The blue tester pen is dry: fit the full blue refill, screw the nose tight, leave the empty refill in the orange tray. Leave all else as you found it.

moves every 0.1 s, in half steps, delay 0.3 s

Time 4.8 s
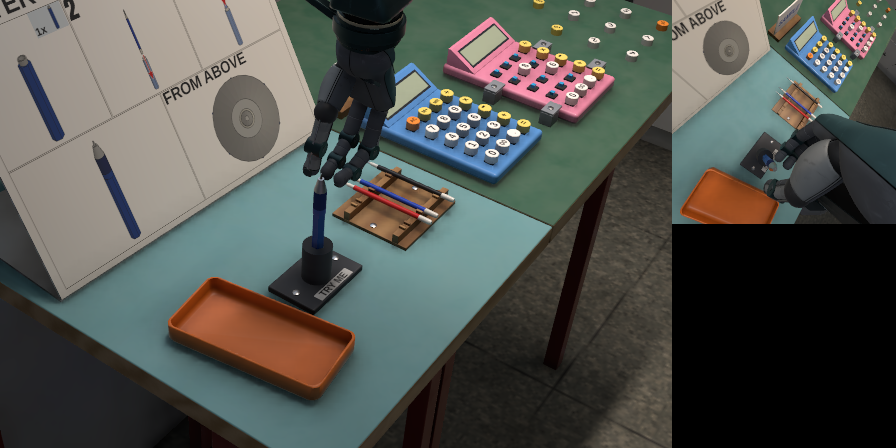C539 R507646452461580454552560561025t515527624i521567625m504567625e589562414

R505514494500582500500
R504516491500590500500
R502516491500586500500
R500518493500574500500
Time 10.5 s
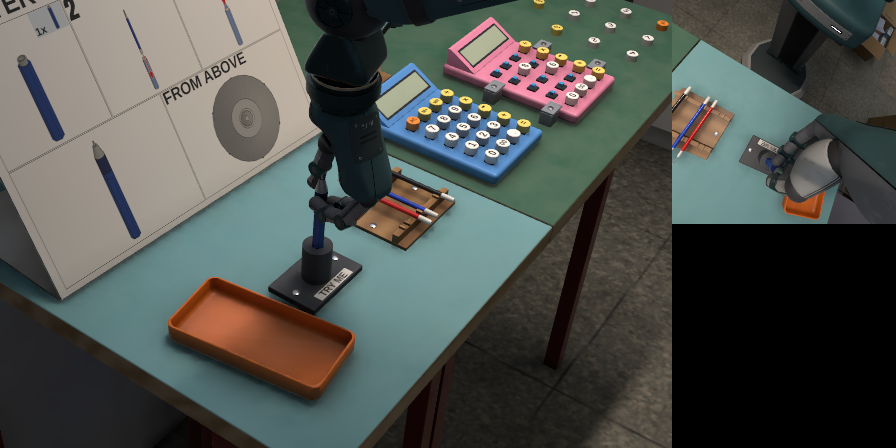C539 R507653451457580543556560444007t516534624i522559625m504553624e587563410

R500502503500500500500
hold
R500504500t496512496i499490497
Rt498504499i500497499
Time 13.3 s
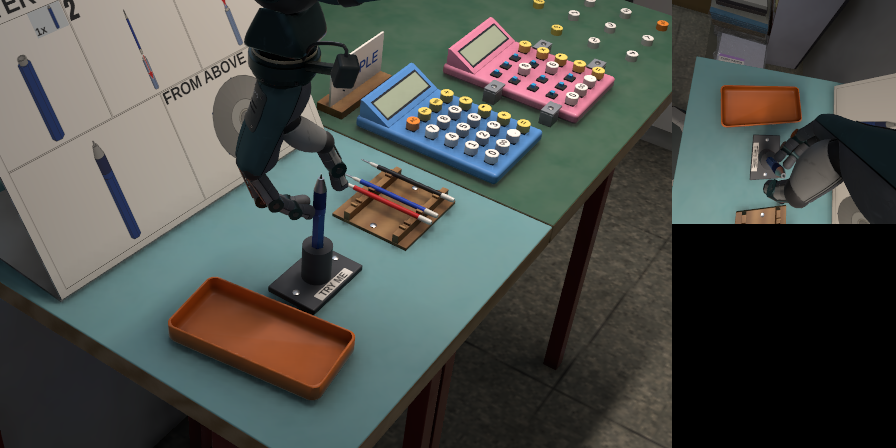C539 R505653451560580510422560486026t515526624i522567625m504568625e574571417

R506500509502612501500
R508500509502614501500
R510498507500614500500
R511498506500612500500
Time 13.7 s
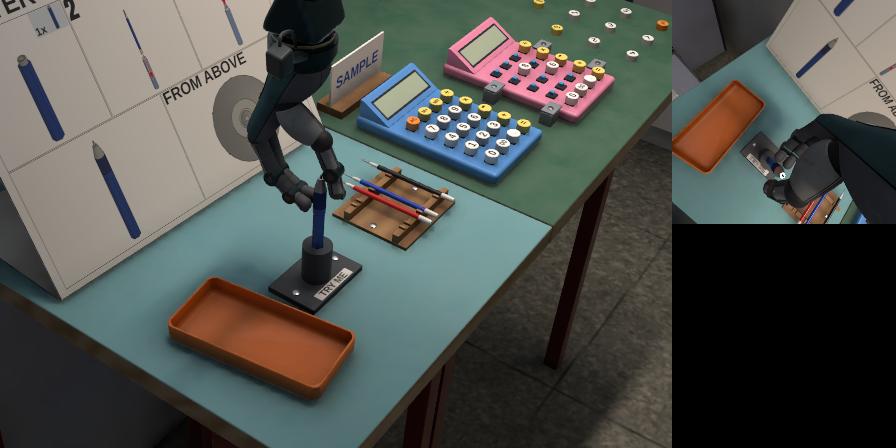C539 R506653451548579463437561549026t515526624i522567625m504568625e576571420

R512500501500612500500
R513500500500612500500
R511500498500614500500
R511500496500614500500
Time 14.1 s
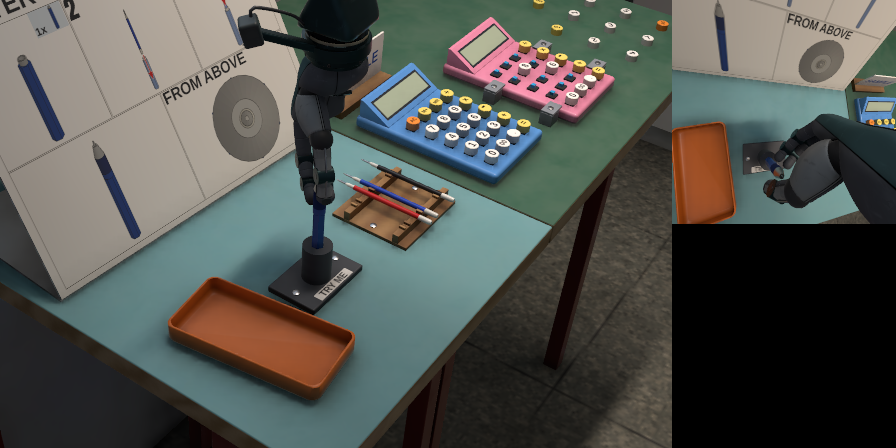C539 R506653452505580440494560580026t515526624i522567625m504568625e581567419

R509500492500612500500
R507500490500612500500
R504500491500612500500
R503500490500604500500
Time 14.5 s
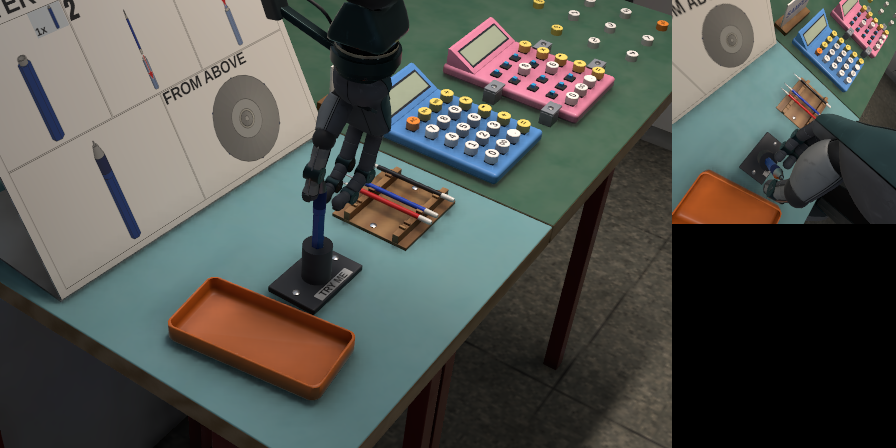C539 R507653452459580456555560558026t515526624i522567625m504568625e587563415

R502500491498590499500
R500500493498570499500
R500500497500548500500
R500500497500524500500
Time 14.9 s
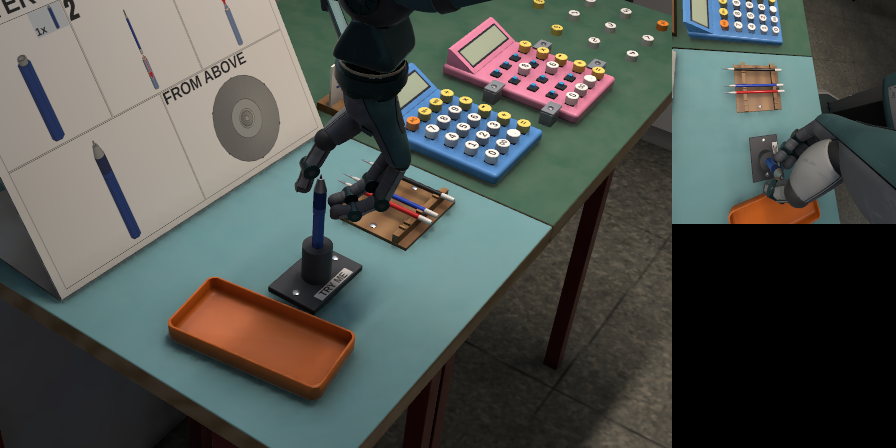C539 R507653451440580498580560503026t515526624i522567625m504568625e590562412

hold
hold
R502500501500500500500
Rt500504500i500496500m500496500
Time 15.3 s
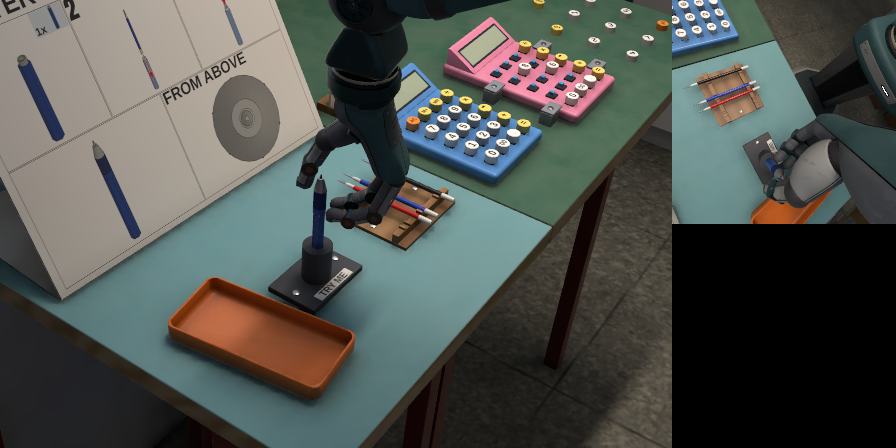C539 R507653451442580516577560479026t515526624i522567625m504568625e589562411

hold
Rt500504500i500496500m500496500
Rt500504500i500496500m500496500
Rt500504500i500496500m500496500
Rt500504500i500496500m500496500
Rt500499500i500495500m500498500
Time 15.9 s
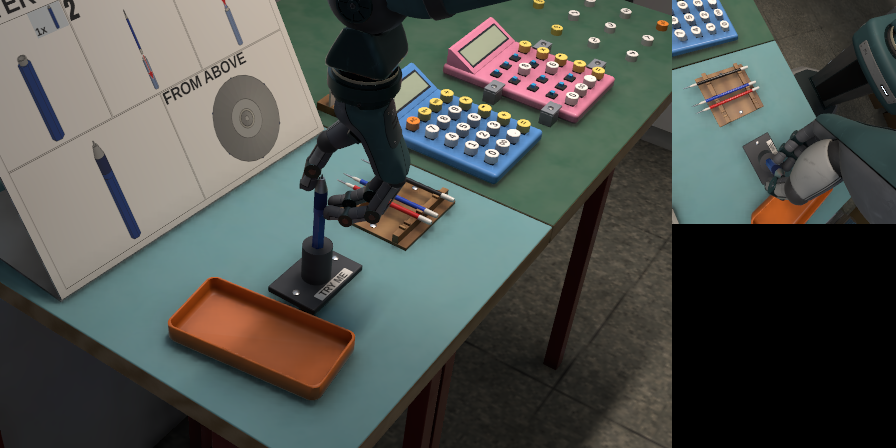C539 R507653451442580516577560479018t515530624i522563625m505563625e589562411

Rt500502500i499500500m499500500
Rt500509498i499496499m500498499
Rt501516495i499493497m500496498
R500500500500498500500t501511497i500494498m500497499
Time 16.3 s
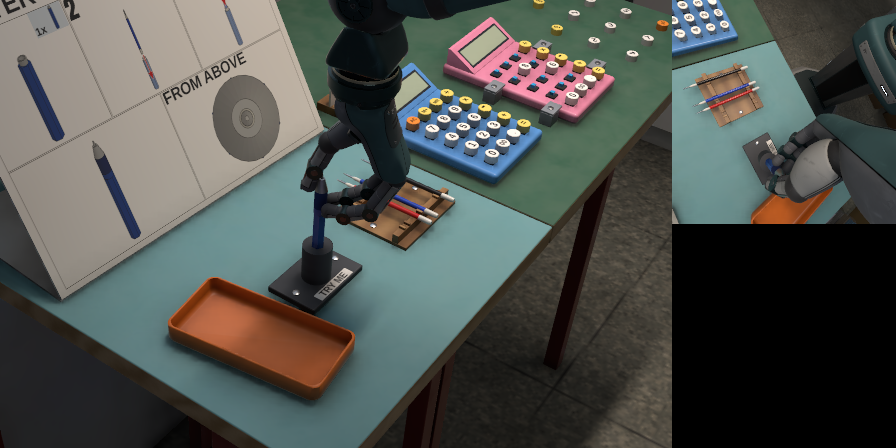C539 R507653451442580516577560479015t515530625i522559626m504561625e589562411

R499500502500482500500t500511496i500493497m500496498
R499500504500462500500t500512496i499491497
R500500507500436500500t500514495i499490496m501495498
R498500509500416500500t500515495i499489496
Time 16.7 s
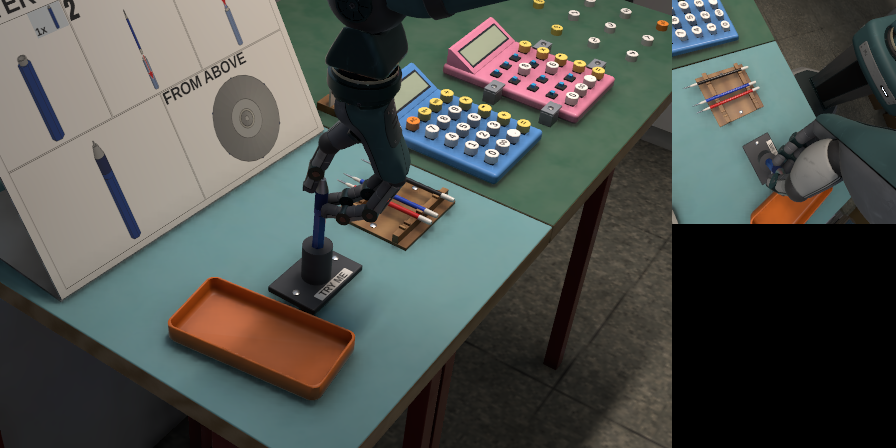C539 R507653451442580515578560480012t516533624i521560625m504560625e589562411

R497500510502400501500t500516495
R494500511500392503500t501517494
R493500510500388503500
R490500507502386501500
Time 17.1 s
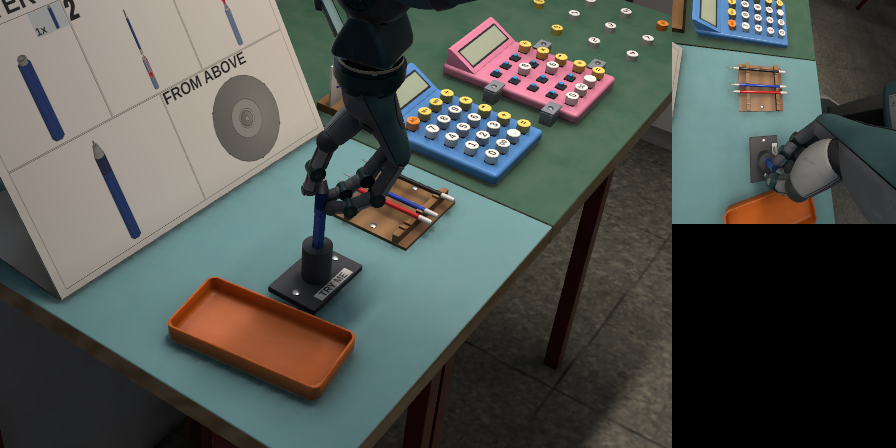C539 R507653451443580484578559520011t516534624i522559625m504560625e589562412

R489500504502386501500
R489500502502388501500
R488500499500388500500
R490500497500386500500
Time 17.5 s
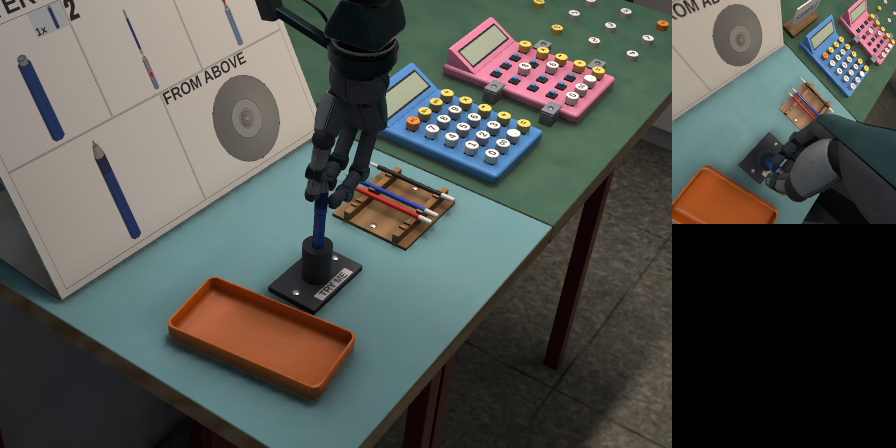C539 R506653452473580446537560571011t517534624i522560625m504560625e586564416

R489500494500386500500
R492500491500388500500
R493502490500388500500
R496500489500386500500
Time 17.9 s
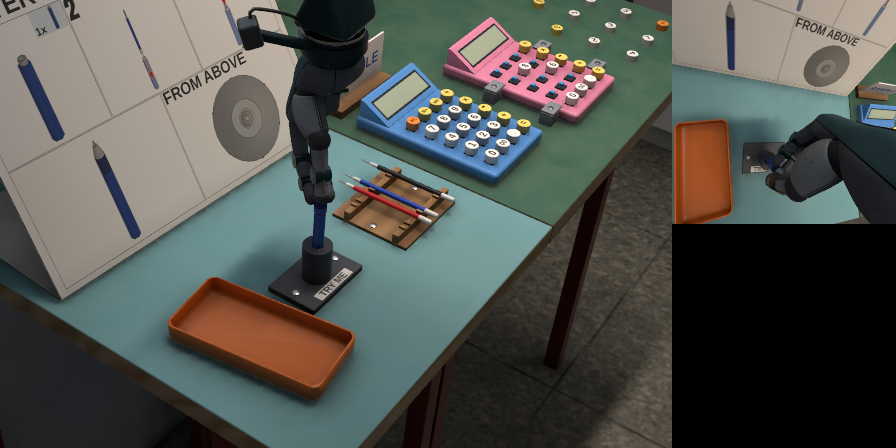C539 R506653452521580443472560575011t517534624i522560625m504560625e581568419

R497500488500386500500
R500500487500388497500
R504500488500388497500
R507500488500386497500
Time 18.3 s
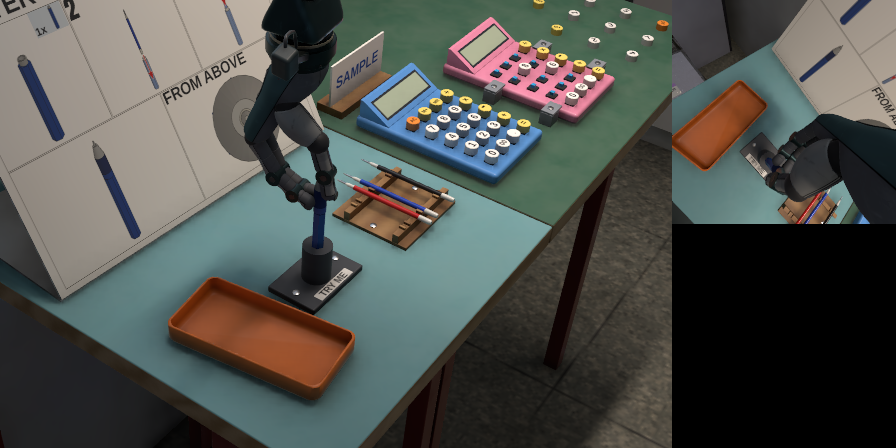C539 R505653451555580478426560530011t517534624i522560625m504560625e576570419

R508500489500386497500
R510500490500388497500
R510502493500388497500
R512500497500386497500
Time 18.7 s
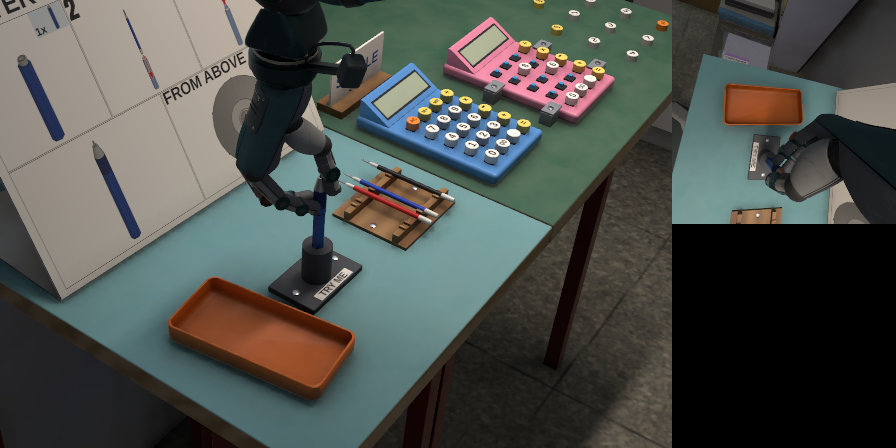C539 R505653451554580526428560465011t517534624i522560625m504560625e575570417

R514500498500386497500
R514500501500388500500
R512500504500388500500
R511500506500390497500
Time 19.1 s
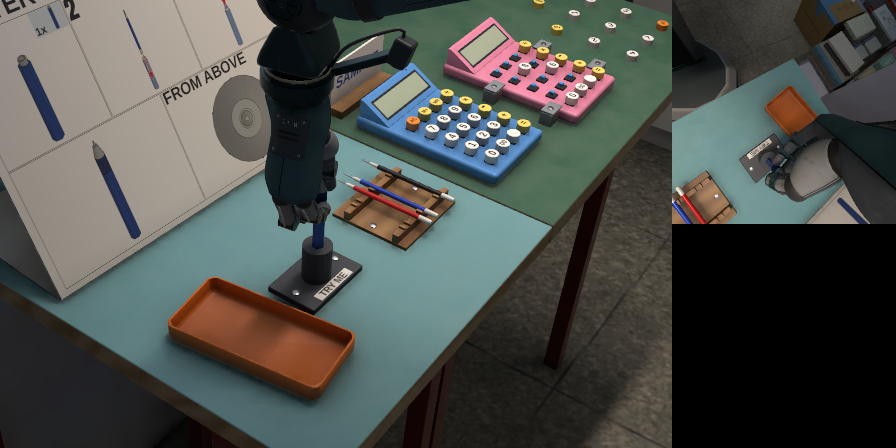C539 R506653450517580558478560423011t518534624i522560625m504560625e578567413

R510500507500396497500
R507500508500408500500
R505500506500430500500
R504500505500452500500
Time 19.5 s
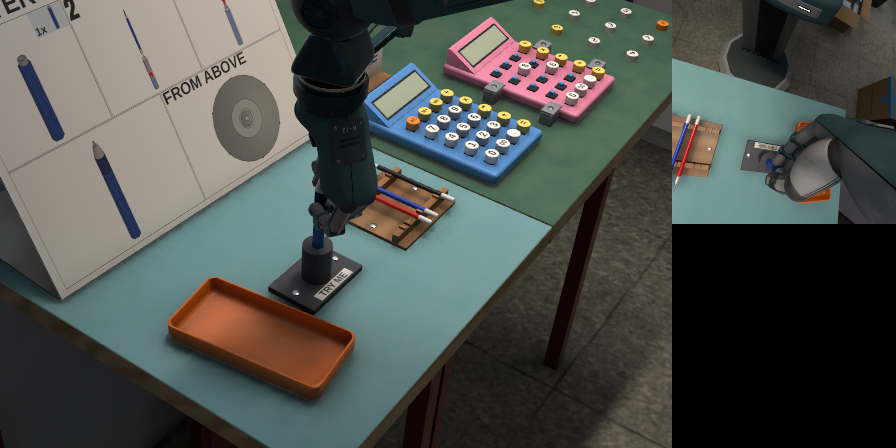C539 R507653450470580552541560431010t518534624i522560625m504560625e585564411

R502500504500476500500
hold
hold
Rt499512496i499492497m500496499
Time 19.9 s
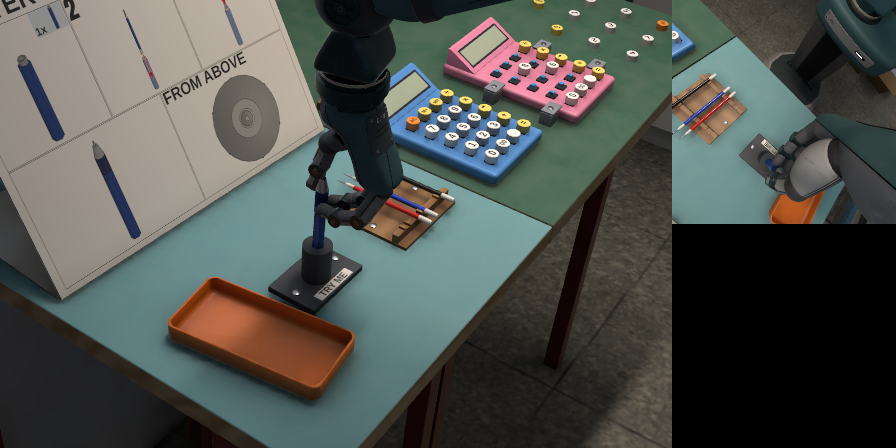C539 R507653451450580532568559457010t518534624i522560625m504560625e588562411

Rt500504499i500497499m500499500
R500500500500500503500t500499500i500501500m500501500
Rt500497500i500504500m500504500
Rt500495500i500506500m500506500
Rt499494500i500507500m500507500
Rt498495500i500505500
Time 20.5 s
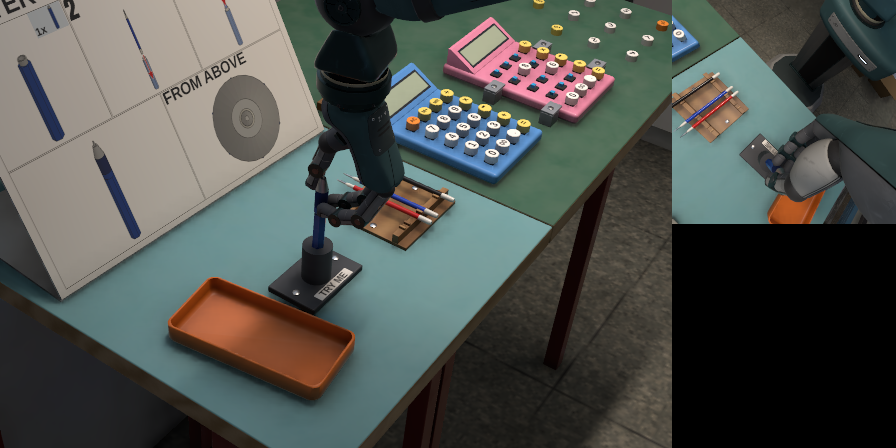C539 R507653451450580532568560457012t518533624i522560625m504560625e588562411

hold
R500500500500504500500
R498500499500518500500
R497500498500538500500
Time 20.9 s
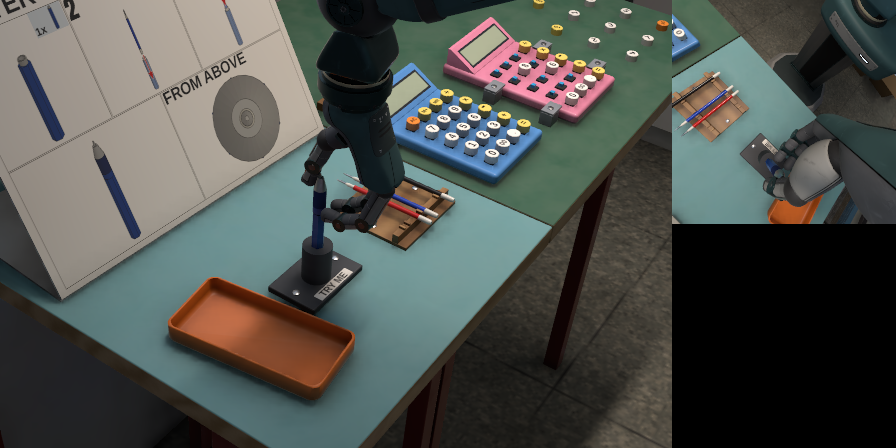C539 R507653451449580532568560458025t517527624i522567625m504567625e588562411

R495500496500564500500
R494500495500584500500
R492500494500600500500
R489502494500608500500
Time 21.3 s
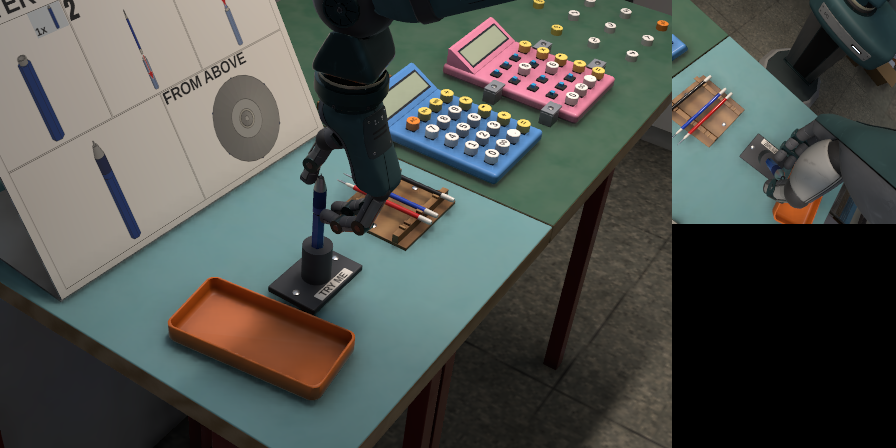C539 R507653451454580539561560449026t516526624i522568625m504568625e587562411

R487500498500612500500
R487500500500614500500
R490500503500614500500
R491500506500612500500
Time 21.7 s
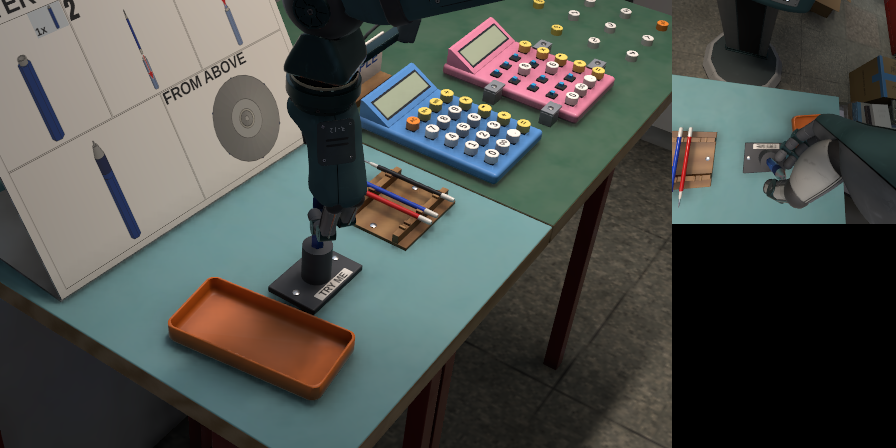C539 R506653450490580559514560421026t516526624i522568625m504568625e582565411

R491500508500612500500
R493502510502614501500
R496500509502614501500
R497500510500612500500
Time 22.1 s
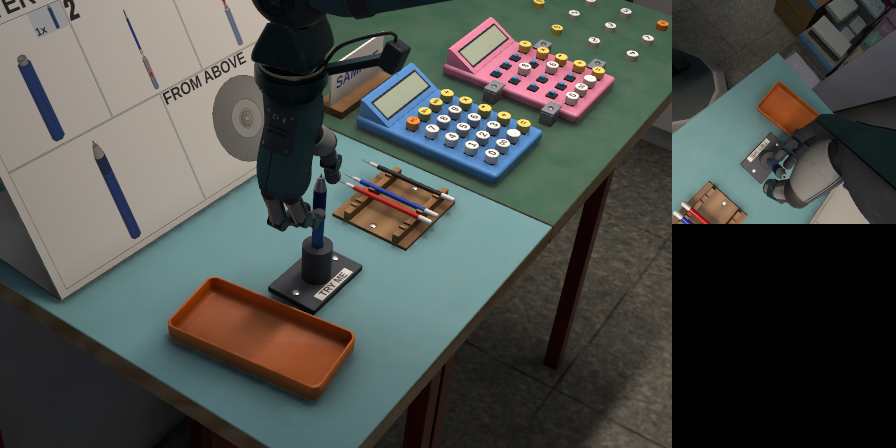C539 R506653450538580547451560437026t516526624i522568625m504568625e576569414

R499500512500612500500
R500500513502614501500
R504500511502614501500
R507500510500612500500
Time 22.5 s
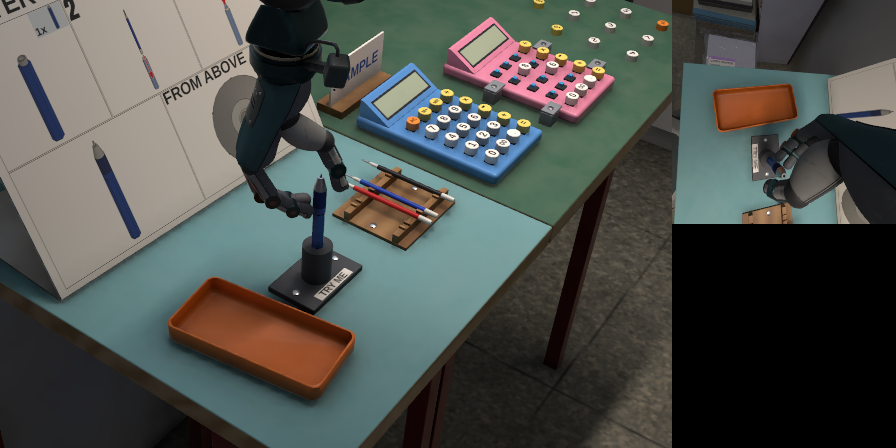C539 R506653451561579504421561494026t516526624i522568625m504568625e574571418

R508500509500612500500
R510498507500612500500
R512498504502614501500
R512500501500614500500
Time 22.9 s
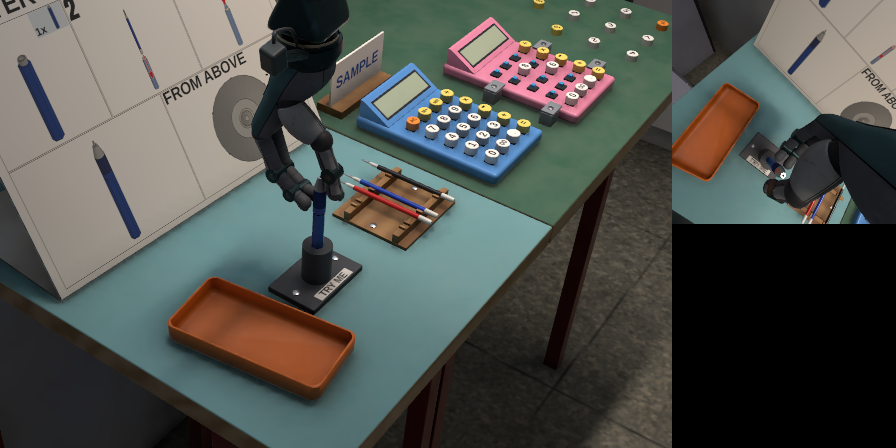C539 R506653451544580458443561555026t516526624i522568625m504568625e577570420

R512500501500612500500
R511500498500612500500
R511500496500612500500
R509498492500612500500
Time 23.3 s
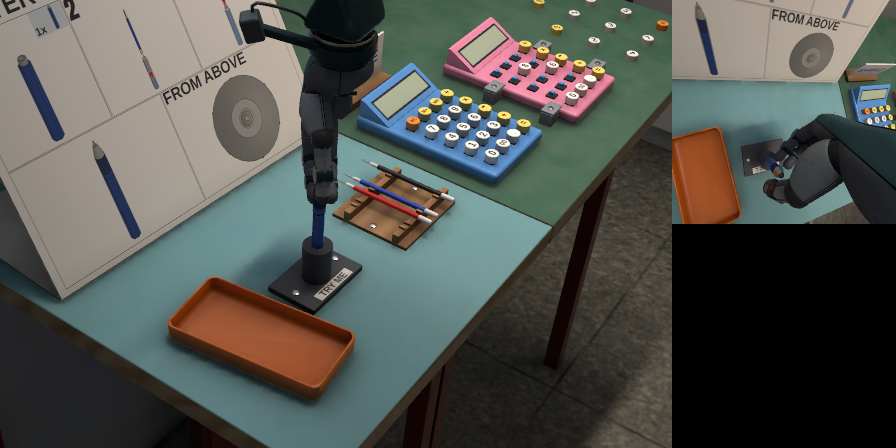C539 R506653452498580440503560580026t516526624i522568625m504568625e583566418

R507500490500614500500
R506500489500612500500
R503500490500604500500
R502500491498590499500
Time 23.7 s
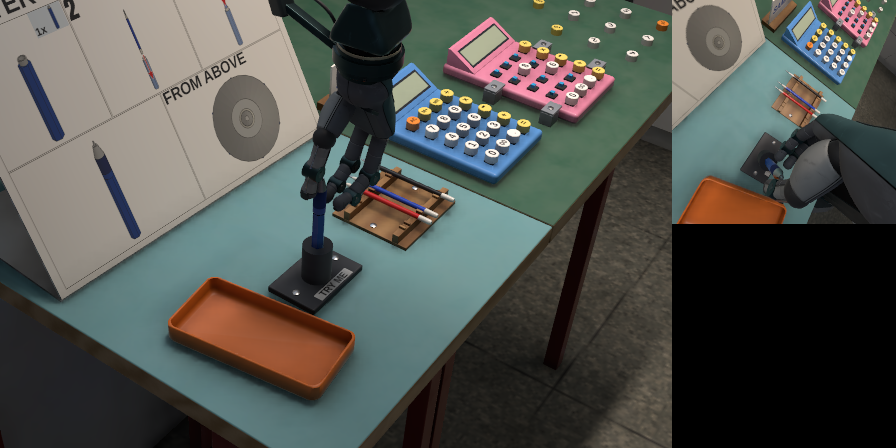C539 R507653452454580461560560552026t516526624i522568625m504568625e588563414

R499500494498568499500
R500500497500548500500
R500500497500526500500
hold
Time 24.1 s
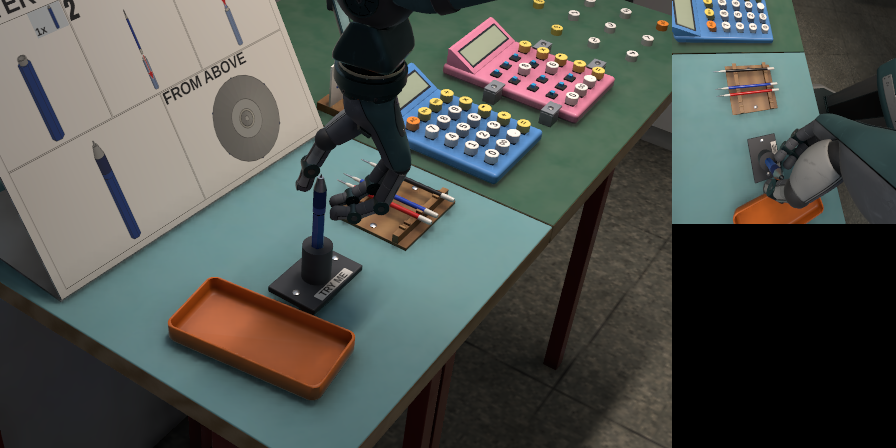C539 R507653451440580503580560496026t516526624i522568625m504568625e590562411

hold
hold
Rt499505500i500496500m500496500
hold
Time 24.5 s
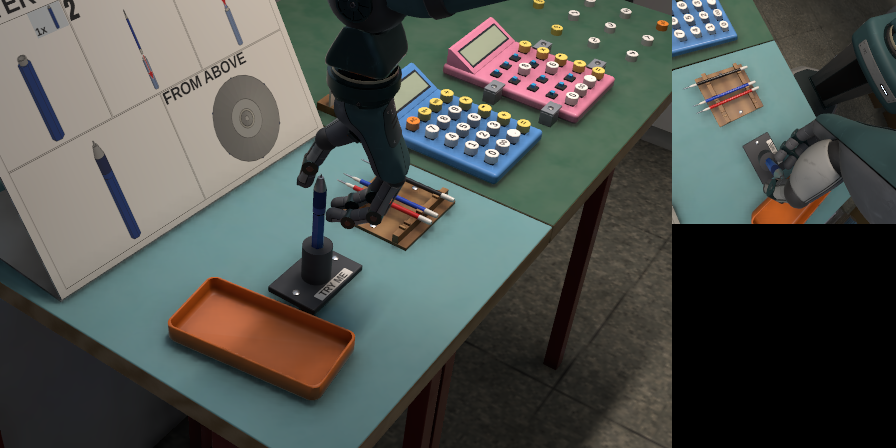C539 R507653451442580516577560478026t516526624i522568625m504568625e589562411

Rm500496500
Rt500504500i500496500m500496500
Rt500503500i500496500m500496500
Rt500503500i500496500m500496500
Rt500499500i499500500m500496500
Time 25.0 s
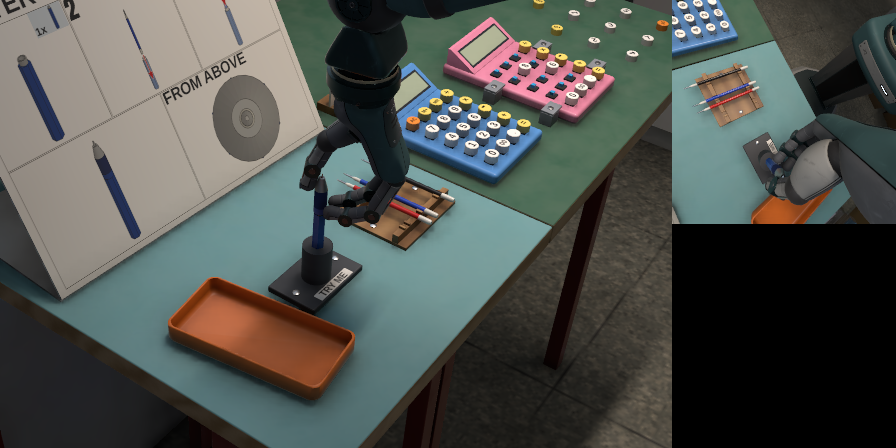C539 R507653451442580516577560479018t515531624i522564625m504564625e589562411

Rm500496500
Ri500501500m500495500
Rm500495500
Rm500495500
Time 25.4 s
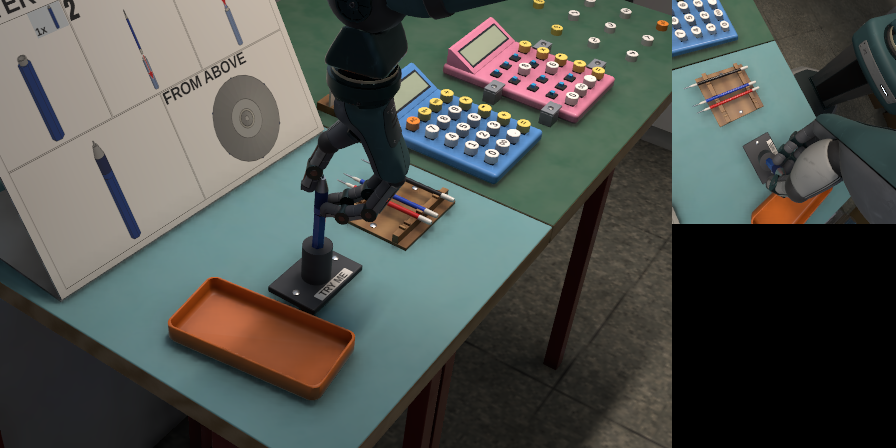C539 R507653451442580516577560479014t515532624i521561625m504560625e589562411

Rt500507498i500497499m500499499
Rt501512497i499493498m501498498
Rt501518495i499490497m501496497
R502500501500490500500t501513497i499493498
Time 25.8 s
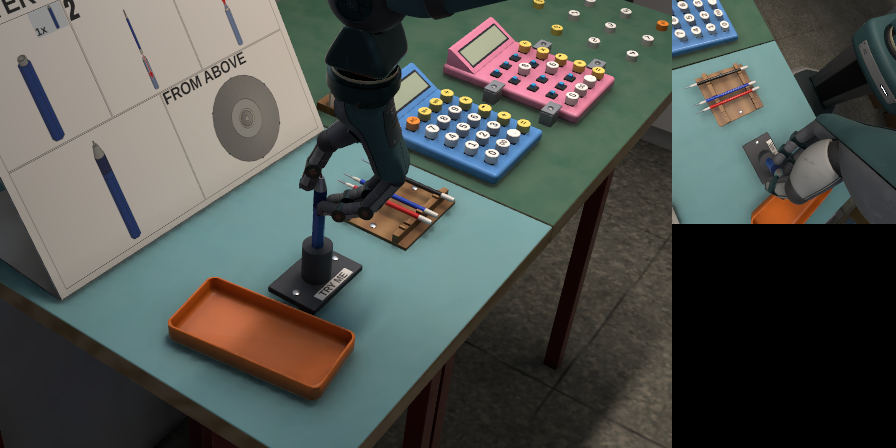C539 R507653451442580516577560479014t515530625i521562625m504556626e589562411

R502500504500472500500t500511497
R500500507500450500500
R498500509500426500500
R497500510500408500500t500513496i500491497
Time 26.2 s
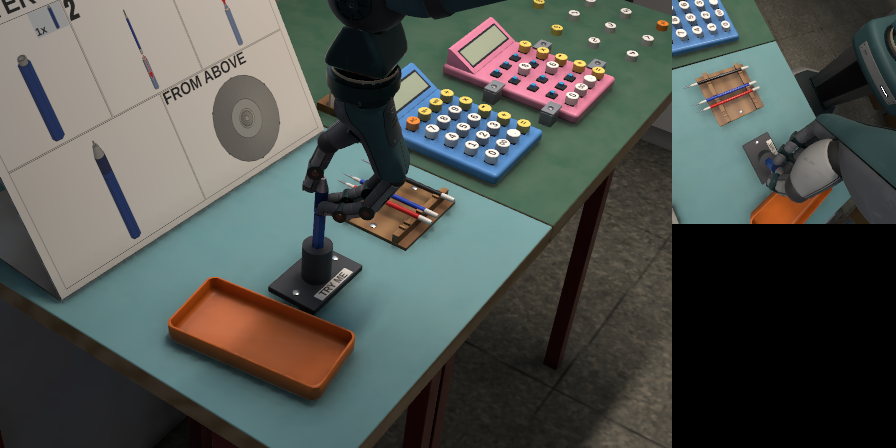C539 R507653451442580514578560481010t516534624i521561625m504557625e589562411

R496500512500396503500t500514495i500490496m500494497
R493500510500388503500t500516494i500489496
R491500508502386501500
R490500507500386500500t499514495i499490497m501496498
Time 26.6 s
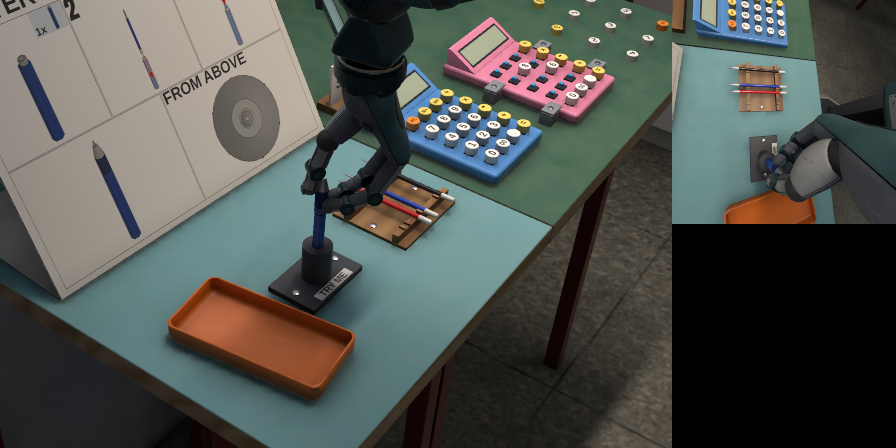C539 R507653451443580484578560520010t516534624i521561625m504556625e589562413

R489500504500388500500t500515494i499489496m501496498
R489500502502388501500
R488500499500388503500
R489500494500386500500
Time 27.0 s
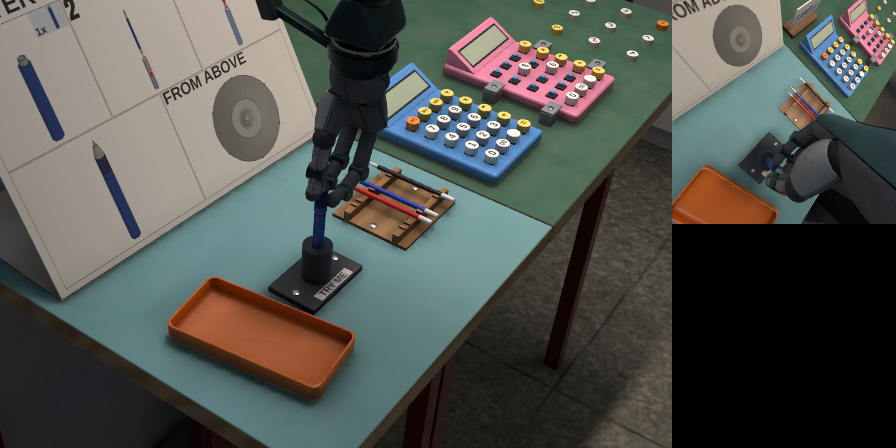C539 R506653452473580446537560571009t516534624i522561625m504555624e586564416

R490502493500386500500
R492500491500386500500
R496500489500388500500
R497502488498388499500
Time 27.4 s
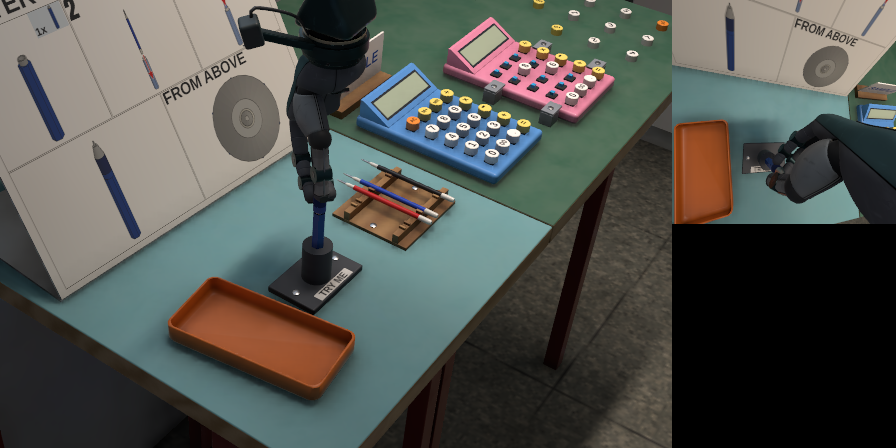C539 R506653452521580443473560575009t517534623i522561625m504555624e580568419

R500500487500386497500
R501500488500386497500
R504500488500388497500
R507500488498388499500
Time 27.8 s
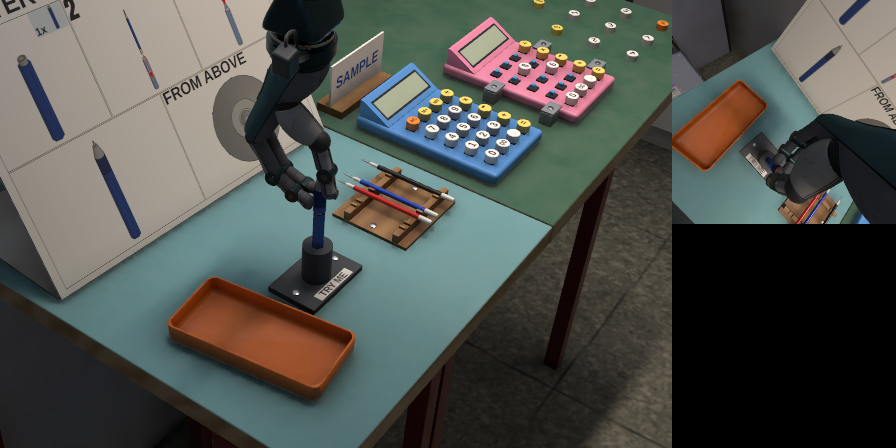C539 R505653451555580477426560530009t517534623i522561625m504555624e576570419

R509500492500386500500
R510500493498386499500t499516495m500497499
R512500494500388497500
R512500497500388497500
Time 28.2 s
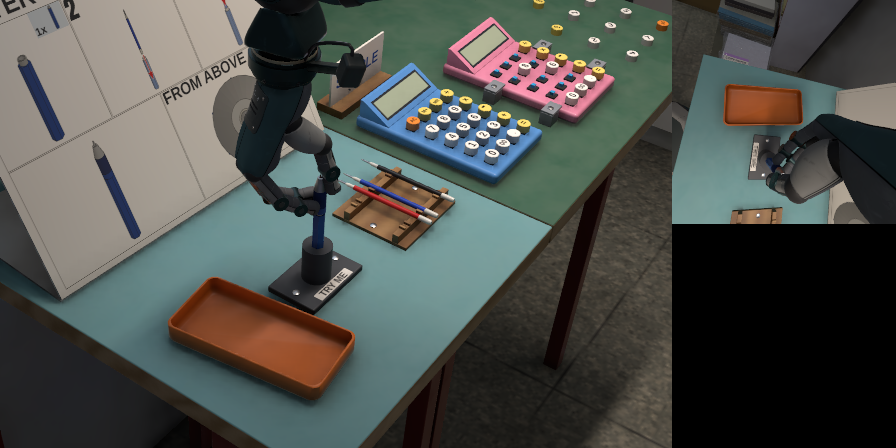C539 R505653450554580526428560466009t517534623i522561625m504555624e575570416

R513500500500386500500
R513500502500388500500
R512500504500388497500
R510500507500392497500
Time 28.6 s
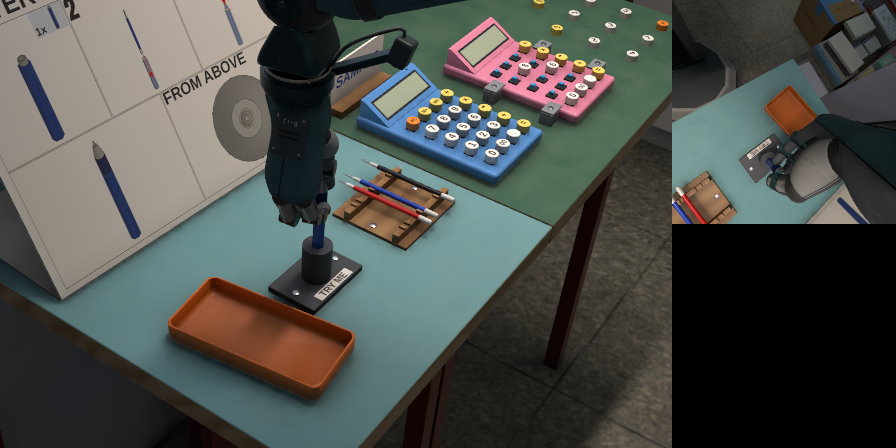C539 R506653450517580558477560423009t516534624i522561625m504555625e579567413

R510500507500402500500
R507500508500420500500
R505500506500440500500
R502500504500464500500
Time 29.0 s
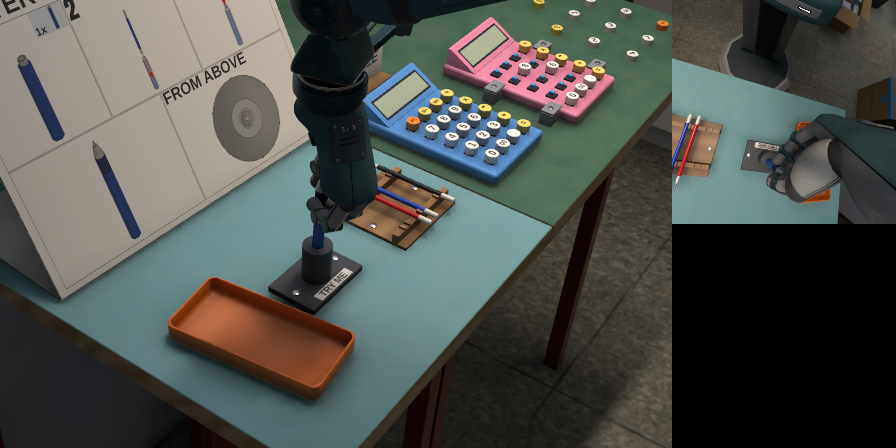C539 R507653451470580552541560431008t516534624i522561625m504555625e585563411

hold
R502500501
R502500501502500501500
hold
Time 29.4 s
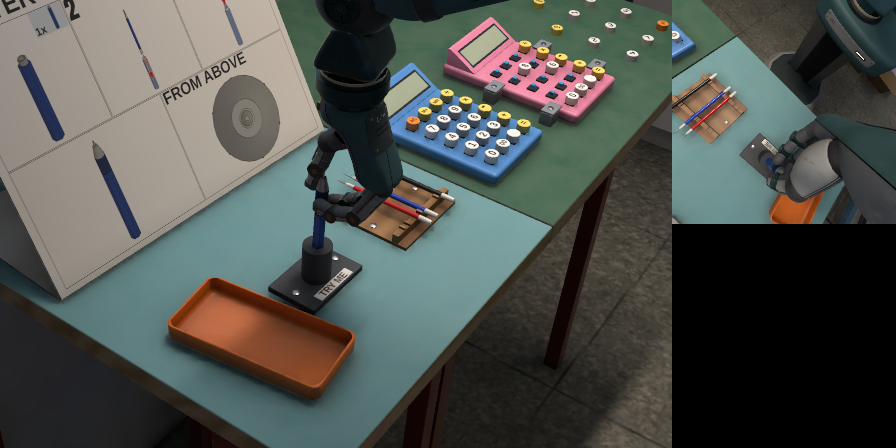C539 R507653451450580533567560456008t516534624i522560625m504555625e588562411

hold
R500500500500500500500t500508497i499494498m500498499
Rt500501500i500500501m500499500
Rt500498500i500502500m500502500
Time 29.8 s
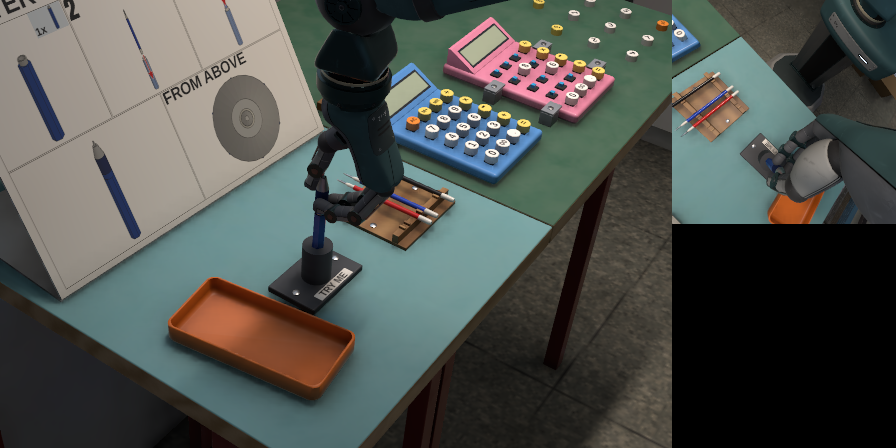C539 R507653451449580532568560457008t516534624i522560625m504555625e588562411

Rt500496500i500505500m500505500
Rt500494500i500508500m500512500
Rt499493500i500508500m501513500
Rt500496500i500502500m501508500
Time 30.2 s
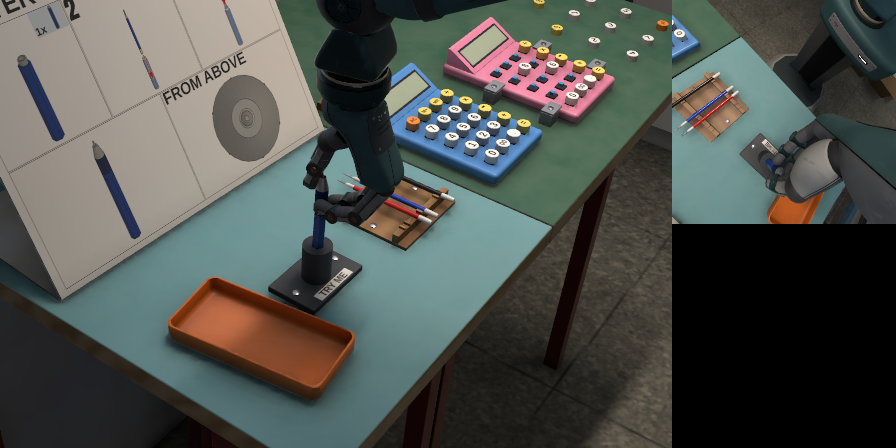C539 R507653451450580532568560457012t516532624i522562625m503556625e588562411

Rt500499500m500502500
R500500500500510500500i499498500
R500500497500528500500
R496500495500552500500
